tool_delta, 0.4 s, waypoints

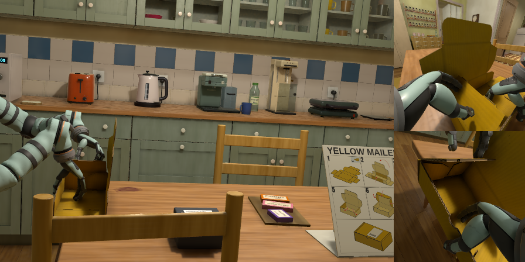R -381 434 1436, -30 94 -14, 84 34 42, 54, tips 13 8 104, 18 73 105, 4 74 105. L -348 350 1565, -3 69 -73, -100 2 6, 48, tips 13 -11 106, 18 -71 106, 4 -73 105. Base. Camera 460, 1 14 99, 100 -8 0

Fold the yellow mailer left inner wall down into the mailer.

R498501514505499500500t499502500i500502501m500502500 L495501507481479520504t500505499i500497499m500499500 B500500500
